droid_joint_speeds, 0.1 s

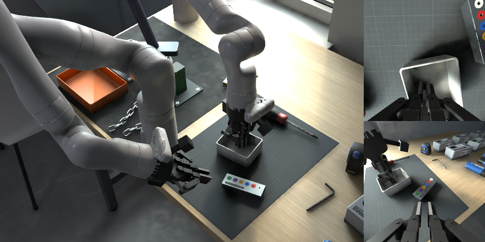R joints -138 49 -33 140 -26 33 152, 182 -487 89, 74 27 -62, 33 -94 -3, 11. L joints 85 69 41 48 -40 72 -12, 276 -315 30, 1 -2 -100, -68 -73 1, 5. Camera 286 -1185 981, -13 69 -71, 99 11 -8

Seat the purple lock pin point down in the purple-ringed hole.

[0.00, 0.00, 0.00, 0.00, 0.00, 0.00, 0.00, 0.87, 0.01, -0.02, 0.00, -0.01, 0.01, 0.03, -0.01, 0.93]
